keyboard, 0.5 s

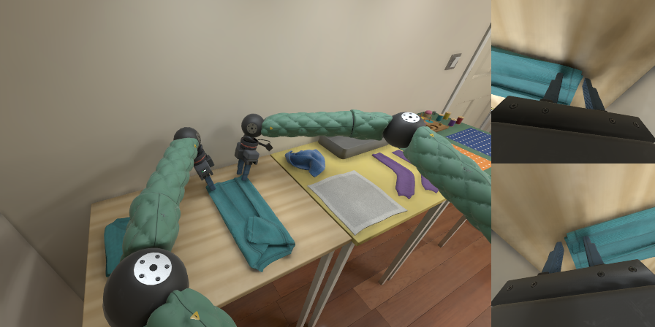R -10 598 726, -20 96 -21, 43 -11 -90, 38. L -131 598 667, 28 96 3, -43 10 90, 39. Base. Camera 1464, 0 60 80, 100 -1 0

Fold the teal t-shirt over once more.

R> d1 f11 L> d1 f11
